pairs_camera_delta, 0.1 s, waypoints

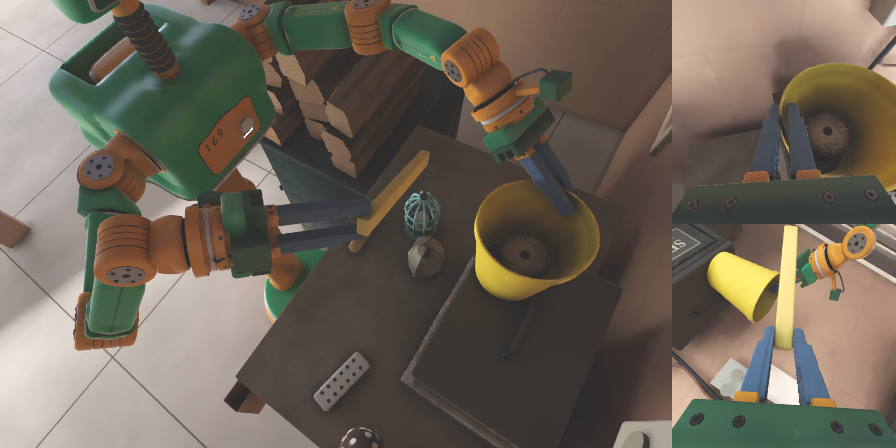R 24 -5 421, 96 -13 24, 3 -81 -58, 21. L 307 -29 517, 62 77 15, -71 63 -32, 8. Camera 870, -15 -45 -88

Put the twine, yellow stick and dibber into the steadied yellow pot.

R: position x=+25 y=-28 z=-43 rotation rx=-17.2 ry=+3.8 rz=+4.2 grip=-5 | L: position x=+0 y=+1 z=+1 rotation rx=-0.1 ry=+0.6 rz=+0.6 grip=-3
